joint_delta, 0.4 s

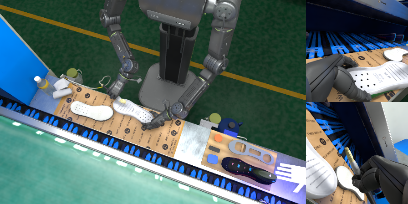R joints -5 28 -41 109 -40 -68 58, 417 -197 96, 27 -36 -89, 95 -4 30, 0, tips 11 37 102, 15 44 105, 3 40 104, -10 36 101, -23 42 91. L joints 8 11 -29 66 80 -31 -18, 449 3 26, -14 -75 -65, -98 18 -1, 67, tips 14 0 105, 18 -79 106, 4 -81 105, -10 -81 102, -23 -78 90. Torso joints 854. Base. Camera 781 188 1252, -33 -14 -93, -34 94 -2

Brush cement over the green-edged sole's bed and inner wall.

R485349664433477447534500t500515493i501488495m500497498r499500500l500500500 L501500499500499498504485t500493501i500504501m500503500r500503500l498501500 T499
